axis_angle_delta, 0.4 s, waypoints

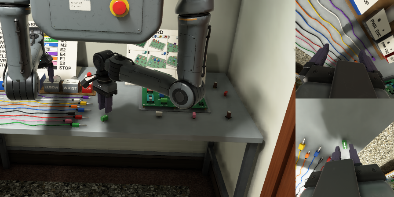R 248 21 62, 0 0 -100, -68 -74 0, 29. L 380 320 103, 0 0 -100, 64 -77 0, 94. Base. Camera -847 -104 696, 88 -4 -47, -1 -100 5

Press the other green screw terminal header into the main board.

right position: -0.2 0.2 -1.8; rotation: 0.85 0.42 -0.31 0.4
left position: 0.0 -0.1 0.0; rotation: -0.99 -0.04 -0.11 0.1
base: 0.0 -0.1 0.0
